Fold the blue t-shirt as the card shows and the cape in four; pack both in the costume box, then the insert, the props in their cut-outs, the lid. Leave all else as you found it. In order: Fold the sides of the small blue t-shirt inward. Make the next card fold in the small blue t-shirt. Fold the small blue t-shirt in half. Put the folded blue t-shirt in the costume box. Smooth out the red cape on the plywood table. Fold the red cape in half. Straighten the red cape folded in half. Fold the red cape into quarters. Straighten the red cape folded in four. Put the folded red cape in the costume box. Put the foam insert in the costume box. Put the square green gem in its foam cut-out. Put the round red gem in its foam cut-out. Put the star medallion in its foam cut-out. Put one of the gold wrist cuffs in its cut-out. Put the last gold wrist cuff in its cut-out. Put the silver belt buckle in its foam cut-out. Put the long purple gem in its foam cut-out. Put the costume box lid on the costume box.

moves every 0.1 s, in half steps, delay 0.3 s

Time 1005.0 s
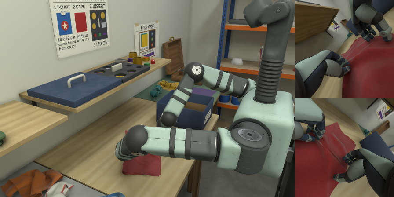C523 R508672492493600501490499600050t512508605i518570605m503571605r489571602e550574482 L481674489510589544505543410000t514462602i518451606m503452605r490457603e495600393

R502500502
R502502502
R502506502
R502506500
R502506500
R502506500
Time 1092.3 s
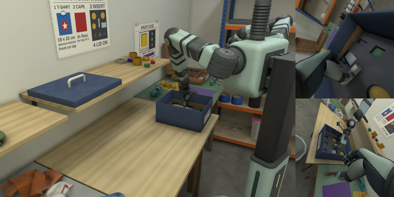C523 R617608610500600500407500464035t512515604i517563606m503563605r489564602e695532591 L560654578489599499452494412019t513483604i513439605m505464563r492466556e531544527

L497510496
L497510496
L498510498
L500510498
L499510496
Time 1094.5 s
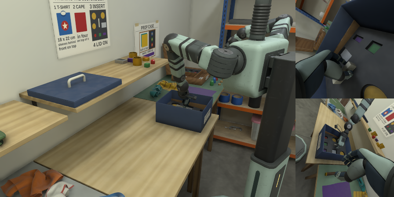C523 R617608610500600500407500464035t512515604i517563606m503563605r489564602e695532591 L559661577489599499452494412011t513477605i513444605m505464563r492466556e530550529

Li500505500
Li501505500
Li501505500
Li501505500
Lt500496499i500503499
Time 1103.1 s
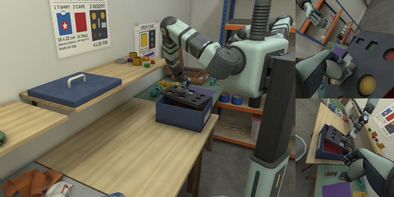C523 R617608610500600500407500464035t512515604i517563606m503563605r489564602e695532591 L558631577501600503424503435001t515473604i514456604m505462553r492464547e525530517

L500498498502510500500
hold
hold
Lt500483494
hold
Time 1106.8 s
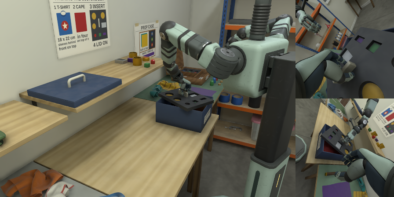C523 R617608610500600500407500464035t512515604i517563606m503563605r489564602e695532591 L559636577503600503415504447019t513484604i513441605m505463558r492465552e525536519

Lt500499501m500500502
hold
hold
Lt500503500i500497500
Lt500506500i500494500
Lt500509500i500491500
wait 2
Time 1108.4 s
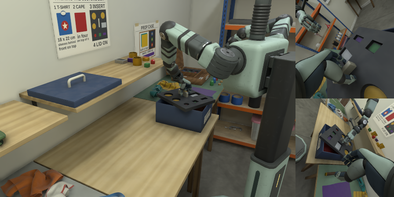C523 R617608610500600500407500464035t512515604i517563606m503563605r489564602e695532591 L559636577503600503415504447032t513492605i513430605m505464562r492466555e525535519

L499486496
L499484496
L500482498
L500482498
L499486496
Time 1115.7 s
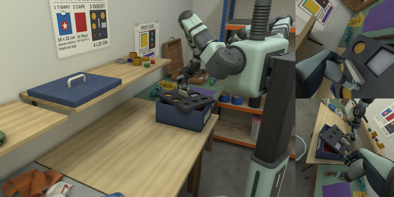C523 R617608610500600500407500464035t512515604i517563606m503563605r489564602e695532591 L554630581500600500554500416059t513510603i513415605m505464562r492466555e547525528

L500510498
L500510498
L500510498
L499508496
L499504496t500498501i500496499
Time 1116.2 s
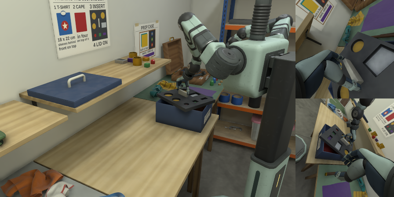C523 R617608610500600500407500464035t512515604i517563606m503563605r489564602e695532591 L554633581500600500554500416060t513512603i513415605m505464562r492466555e547527529

L500498498t500497501i500495499
hold
L500498498t500496501i500498500
hold
Lt500498500i500501500
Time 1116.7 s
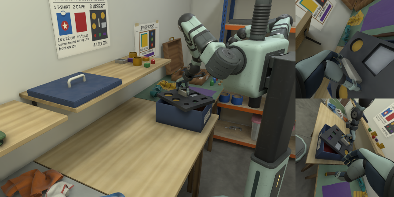C523 R617608610500600500407500464035t512515604i517563606m503563605r489564602e695532591 L554634581500600500554500416062t513512603i513411604m505464562r492466555e547528530

Lt500498500
hold
Lt500498500
Lt500497500
hold
Li500498499
Lt500499500
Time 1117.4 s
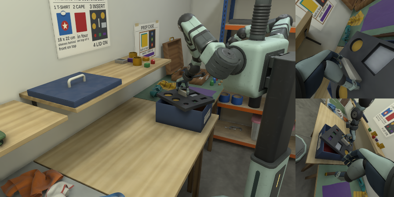C523 R617608610500600500407500464035t512515604i517563606m503563605r489564602e695532591 L554634581500600500554500416057t513507603i513412604m505464562r492466555e547528530

Li500497499
hold
hold
Lt501499500i500499500
Li500501500
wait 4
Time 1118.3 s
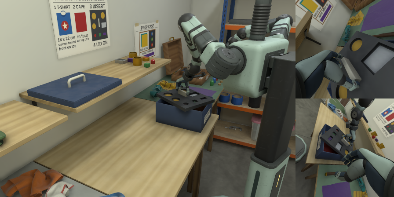C523 R617608610500600500407500464035t512515604i517563606m503563605r489564602e695532591 L554634581500600500554500416057t513507603i513411604m505464562r492466555e547528530

hold
hold
hold
hold
hold
Lt499500500
hold
hold
hold
hold
Lt500502501
Lt500503501
Lt500503500
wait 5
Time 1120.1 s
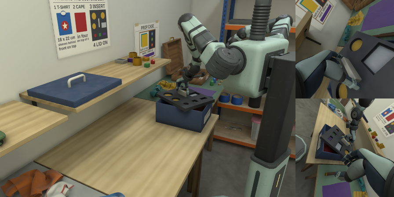C523 R617608610500600500407500464035t512515604i517563606m503563605r489564602e695532591 L554634581500600500554500416062t513511603i513411603m505464562r492466555e547528530

hold
Lt500499500
hold
Lt500498500
hold
Lt500497502i500508502
Li500511502
Li500510501
Lt500494502i500506502
Lt500487503i500509502m500500498r500500498
Lt500482504i500514502m500500497
Li501516502r500500497
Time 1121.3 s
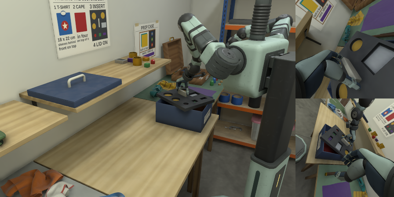C523 R617608610500600500407500464035t512515604i517563606m503563605r489564602e695532591 L554634581500600500554500416057t513511603i513418605m505464562r492466555e547528530

Lm500500497
Lt500485503m500500497r500500498
Lr500500498
Lm500500497r500500498
hold
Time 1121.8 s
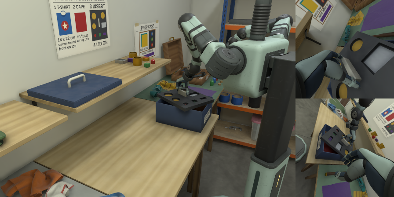C523 R617608610500600500407500464035t512515604i517563606m503563605r489564602e695532591 L554634581500600500554500416054t513507604i513418605m505464559r492466552e547528530

L499496496m500500497r500500498
L499492496
L500488498
L500484498i500514501m500499499r500499498
L499482496
L501482496
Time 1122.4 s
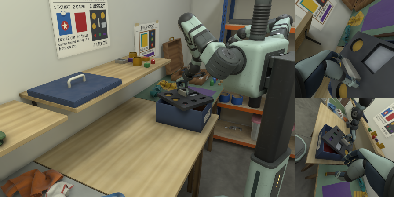C523 R617608610500600500407500464035t512515604i517563606m503563605r489564602e695532591 L554633581500600500554500416052t513506605i513420606m505463554r492466549e547527529

L500484498
L500490498i500512501r500499500
L500494498
hold
hold
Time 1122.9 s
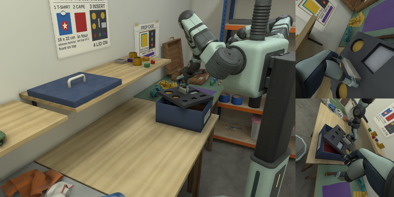C523 R617608610500600500407500464035t512515604i517563606m503563605r489564602e695532591 L554629581500600500554500416051t512505605i513421606m505463553r492465547e547524528

hold
L499498494500498500500
L499498494500494498500
L501498494500486498500t500488502i501514501r500499499
L501498494500480500500
L500498492500478500500
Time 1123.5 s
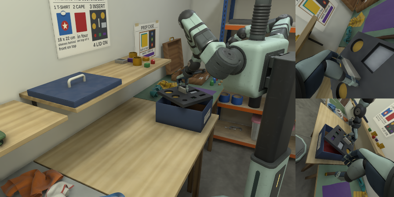C523 R617608610500600500407500464035t512515604i517563606m503563605r489564602e695532591 L554629581500600500555500416049t513503605i512422606m505463553r492464547e547524527

L500498492500476500500
L498498490500474500500
L500498490498474498500e502516510
L500500490498476498500e492522510
L498500490500476500500e498522511
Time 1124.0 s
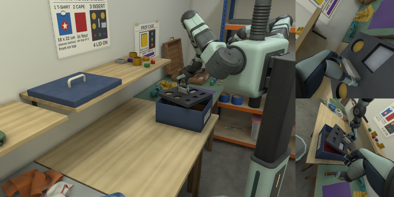C523 R617608610500600500407500464035t512515604i517563606m503563605r489564602e695532591 L554629580501600500568499427048t512503605i513423606m505463553r492463546e551525529

L498504490500476500500e498524513
L500508492500478500500e495530513
L501508494500484500500e498524511
L499504494500492500500
L499500496
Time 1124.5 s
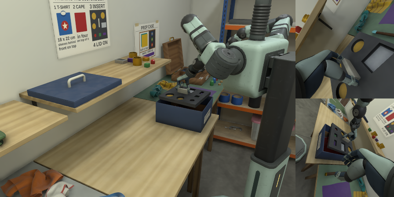C523 R617608610500600500407500464035t512515604i517563606m503563605r489564602e695532591 L554629578502600499584498445047t512502606i513423606m505463553r492463546e550529532

hold
hold
hold
L502500500500498500500
L504502499500498502500
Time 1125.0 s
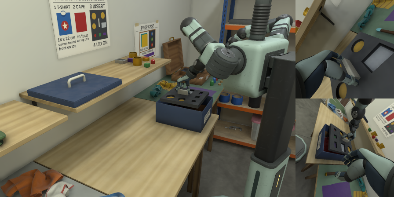C523 R617608610500600500407500464035t512515604i517563606m503563605r489564602e695532591 L554631578502600499588498452046t512502606i513424606m505463553r492463546e550532533

L504502499
L502502498
L502502498
L499504496
L499504496t501490501
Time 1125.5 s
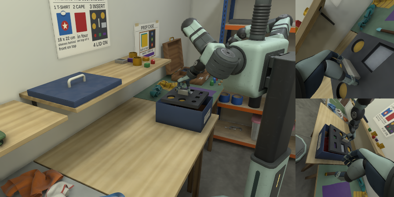C523 R617608610500600500407500464035t512515604i517563606m503563605r489564602e695532591 L554632578501600499588499452045t512501606i513425606m505463553r492463546e552533534

L500504498
L500504498
L499504496
L501506496
L501506496
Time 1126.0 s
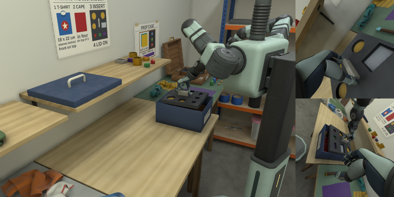C523 R617608610500600500407500464035t512515604i517563606m503563605r489564602e695532591 L554633578501600499588499452043t513499606i513425606m505463553r492463546e552535535

L500506498
L500508498
L499508496
L499508496
L499508496
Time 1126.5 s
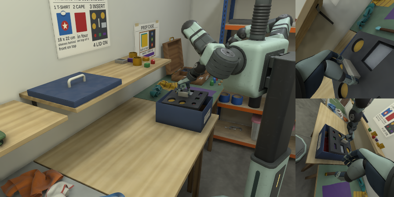C523 R617608610500600500407500464035t512515604i517563606m503563605r489564602e695532591 L555635578501600499588499452043t513499606i513425607m505463553r492463546e552536536

L499508496
L500510498
L502510498
L502510498e497518505
L499510496i500511500e491522504
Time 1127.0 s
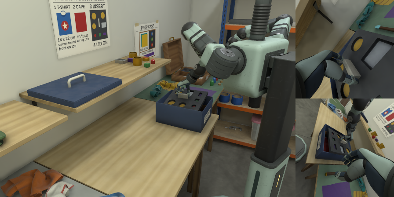C523 R617608610500600500407500464035t512515604i517563606m503563605r489564602e695532591 L554638578501600499588499452042t513499606i513426607m505463553r492463546e552539536

L497510496e493520504
L499510496e495518503
L501510496e495518503
L500508498t499491501
L500508498
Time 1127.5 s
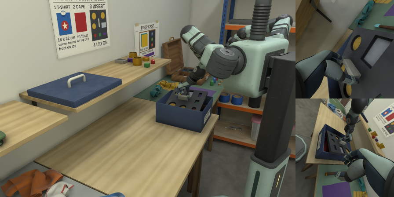C523 R617608610500600500407500464035t512515604i517563606m503563605r489564602e695532591 L554641578501600500588499452042t514499606i513426607m505463553r492463546e551542537

L499510496
L499510496
L499510496
L502510498
L502510498
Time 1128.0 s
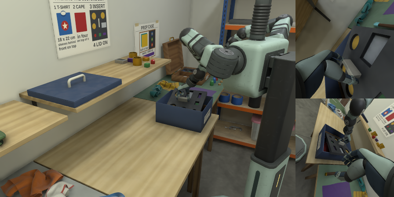C523 R617608610500600500407500464035t512515604i517563606m503563605r489564602e695532591 L554644578501600500588499452042t513499606i512427606m505463553r492463546e550546538

L500510498
L499510496
L499510496
L500510498
L500498498
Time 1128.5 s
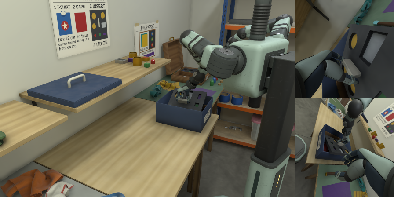C523 R617608610500600500407500464035t512515604i517563606m503563605r489564602e695532591 L554648578501600500588499452042t513499606i512427606m505463553r492463546e551548538

hold
hold
Lt499492501
hold
hold
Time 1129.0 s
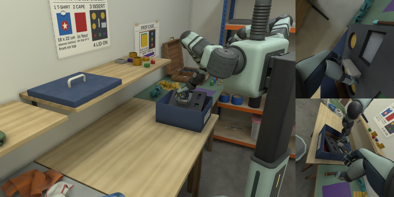C523 R617608610500600500407500464035t512515604i517563606m503563605r489564602e695532591 L554648578501600500588499452042t513499606i512427606m505463553r492463546e551548538

hold
L499496496
L499492496
L501486496
L501480496
L500476498
L500472498
L499472496
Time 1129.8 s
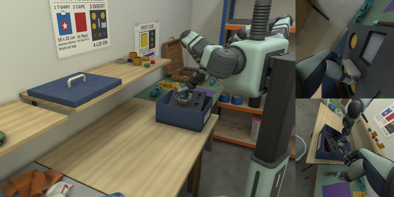C523 R617608610500600500407500464035t512515604i517563606m503563605r489564602e695532591 L555647578501600499588499452041t512499606i512427606m505463553r492463546e551546538

L499470496
L499470496
L499472496
L499472496
L499472496
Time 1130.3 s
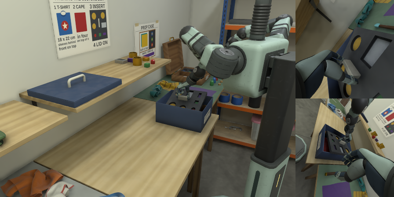C523 R617608610500600500407500464035t512515604i517563606m503563605r489564602e695532591 L554639578501600500588499452041t511499606i512427607m505463553r492463546e550540536

L499474496
L499478496
L501484496
L500488498
L500494498
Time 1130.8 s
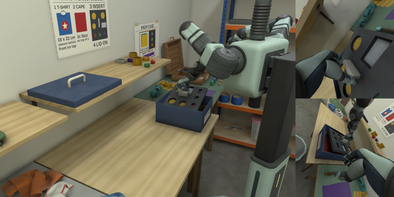C523 R617608610500600500407500464035t512515604i517563606m503563605r489564602e695532591 L554633578501600499588499452041t511499606i512427607m505463553r492463546e549535534

hold
hold
hold
Lt502492501
hold
hold
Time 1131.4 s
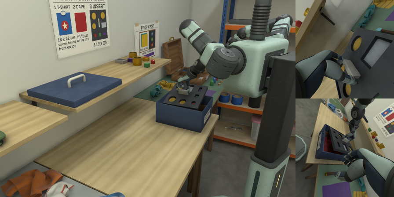C523 R617608610500600500407500464035t512515604i517563606m503563605r489564602e695532591 L554631578501600499588499452041t511499606i512427607m505463553r492463546e549535534

hold
hold
hold
hold
hold
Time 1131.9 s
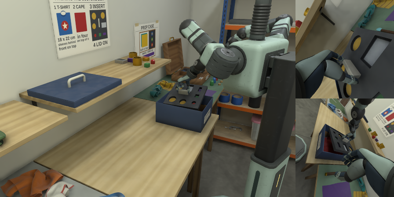C523 R617608610500600500407500464035t512515604i517563606m503563605r489564602e695532591 L554631578501600499588499452041t513499606i512427607m505463553r492463546e549535534

hold
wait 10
L499496496
hold
L499492496
L499490496t499492501
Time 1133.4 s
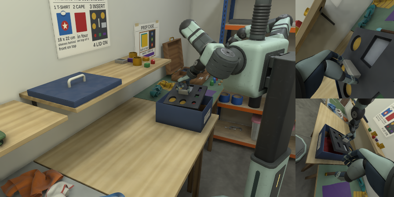C523 R617608610500600500407500464035t512515604i517563606m503563605r489564602e695532591 L554631578501600499588499452041t513499606i512428607m505463553r492463546e549535534

L500488498
L502486498
L502486498
L499486496
L499486496
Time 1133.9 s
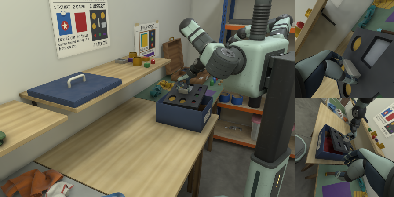C523 R617608610500600500407500464035t512515604i517563606m503563605r489564602e695532591 L554629578501600499588499452041t512498606i512428607m505463553r492463546e549533533

L499486496
L499486496
L499486496
L499488494
L498492490500502500500
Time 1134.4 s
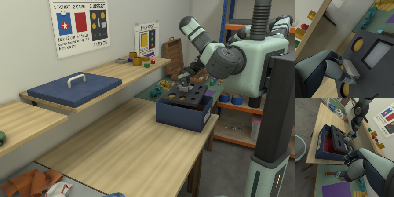C523 R617608610500600500407500464035t512515604i517563606m503563605r489564602e695532591 L554626578501600499588499452041t512498606i513428607m505463553r492463546e549531532

L495494487
L495494487502502500500
L495496487
L495498487500502500500t501493501
L493498487
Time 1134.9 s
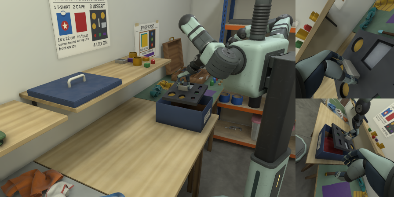C523 R617608610500600500407500464035t512515604i517563606m503563605r489564602e695532591 L553624576501600500587499451041t512498606i513428607m505463553r492463546e547529530

L493498487
L496500489
L496502489
L495502487
L495504487
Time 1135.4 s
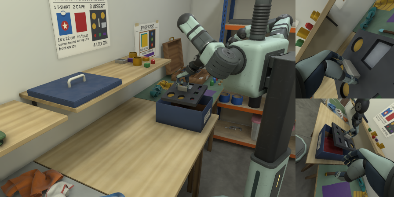C523 R617608610500600500407500464035t512515604i517563606m503563605r489564602e695532591 L552624573501600500587499450041t512499606i513428607m505463553r492463546e546528529

L496506491
L497508495
L500510498
L502510498
L501510496
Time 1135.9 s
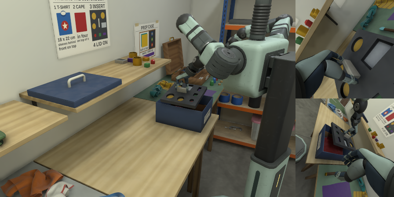C523 R617608610500600500407500464035t512515604i517563606m503563605r489564602e695532591 L551626571501600500587499451041t512499606i513428607m505463553r492463546e545529529

L499510496
L500510498
L500508498
L500508498
L500510498
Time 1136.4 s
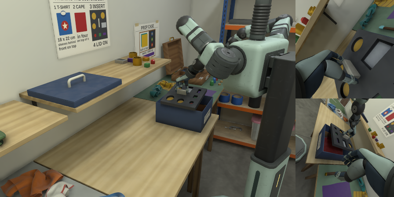C523 R617608610500600500407500464035t512515604i517563606m503563605r489564602e695532591 L551629572501600500587499451041t512499606i513428607m505463553r492463546e545531530

L501510496
L501510496
L499508496
L500506498
L500504498
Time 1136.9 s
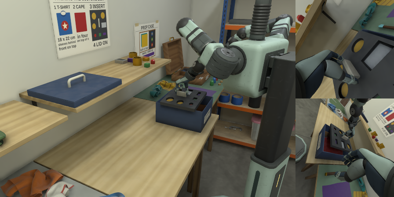C523 R617608610500600500407500464035t512515604i517563606m503563605r489564602e695532591 L551632572501600500587499451041t512499606i512428607m505463553r492463546e545533532

hold
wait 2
L502500498
hold
L502502500
L502504502500498500500
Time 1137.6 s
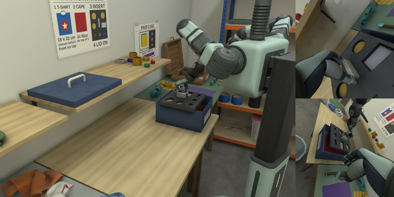C523 R617608610500600500407500464035t512515604i517563606m503563605r489564602e695532591 L551633572501600500587499451041t512498606i512428607m505463553r492463546e546534532

L505502503
L505500505
L506500507502498500500
L506500507
L506498507
